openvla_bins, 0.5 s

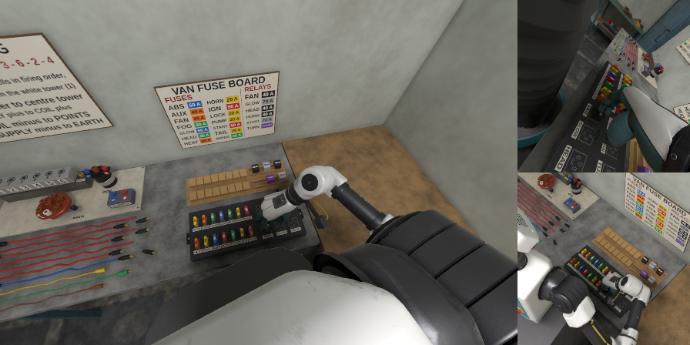R 48 163 664, 0 57 82, -98 18 -12, 34, tips 15 22 124, 24 71 125, 6 71 126, -10 40 63, -21 39 57. Base. Head -25 55. Camera 720, 0 -57 -82

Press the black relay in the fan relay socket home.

131 136 140 128 128 128 90 128 128 128 127 128 128 128 128 128 128 128 130 128 128 128 128 128 128 128 128
